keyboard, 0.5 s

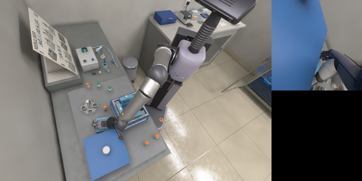R -90 774 233, -6 92 38, -98 1 -17, 81, tips 13 -13 102, 18 91 103, 3 93 104, -11 94 100. Base. Camera 806, 12 83 54, 99 -15 0

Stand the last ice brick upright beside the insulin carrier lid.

> f2 x4 thumb 0 2 1 index 0 1 -1 middle 0 -6 1 ring 0 -8 1
